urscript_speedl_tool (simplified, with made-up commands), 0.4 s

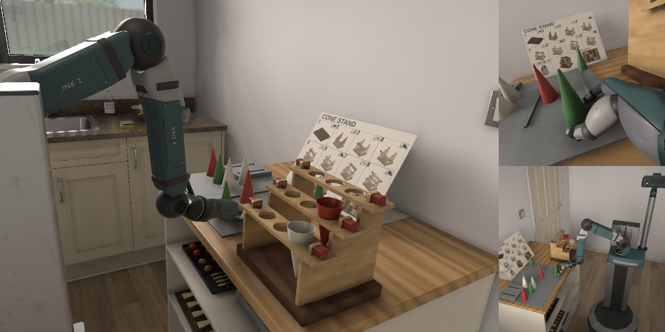R -49 451 946, 3 57 82, 100 0 -4, 30, tips 15 14 124, 15 76 125, 7 44 73. Base. Camera 473, 1 31 95, 100 -4 0

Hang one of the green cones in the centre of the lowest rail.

speedl(in_tool([0.100, 0.000, -0.069, 0.00, 0.00, 0.00]), a=5)
rq_move(182)
set_thumb([0.000, 0.000, 0.000])
set_index([0.000, 0.000, 0.000])
set_middle([0.000, 0.000, -0.002])
set_base([0.000, 0.000, 0.000])
